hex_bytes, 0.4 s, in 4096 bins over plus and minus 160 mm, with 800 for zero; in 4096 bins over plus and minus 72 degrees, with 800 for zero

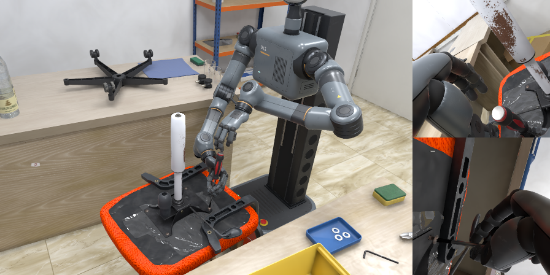R 51 888 995, -31 51 -80, 93 0 -37, 0, tips 17 38 123, 24 56 125, 6 51 124, -13 47 121. L 86 683 1027, -15 97 -21, 54 26 80, 46, tips 16 -16 124, 26 -78 125, 6 -78 125, -13 -40 66. Camera 1584, 2 54 84, 100 -3 0

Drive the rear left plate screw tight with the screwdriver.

800800800800800800FFF8008008008008008008008008008008008008217F58727FA7F580883E800800800800800800800800800800800800
